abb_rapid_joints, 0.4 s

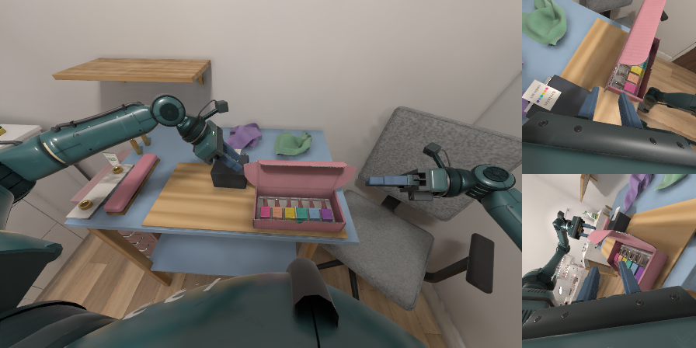R joints 31 50 -26 89 128 -75 -25, 474 -197 177, 5 97 -25, 63 -23 -75, 36. L joints 70 60 -67 110 97 -62 -25, 476 164 178, 23 -58 -78, -93 -36 -1, 36. Torso joints 381. Base. Camera 109 17 512, 70 15 -70, 20 -98 0
T_ROB_R: MoveAbsJ [31.2,50.1,-25.8,88.6,128.0,-75.1,-25.2], vmax, fine, tool0;
T_ROB_R: g_MoveTo 35.6;
T_ROB_L: MoveAbsJ [69.5,60.1,-67.5,109.8,96.9,-62.2,-24.6], vmax, fine, tool0;
T_ROB_L: g_MoveTo 35.8;
Set_torso [381.5];
Set_base [0.0,0.0,0.0];

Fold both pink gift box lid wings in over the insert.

T_ROB_R: MoveAbsJ [45.3,46.6,-32.4,83.9,113.3,-85.6,-37.5], vmax, fine, tool0;
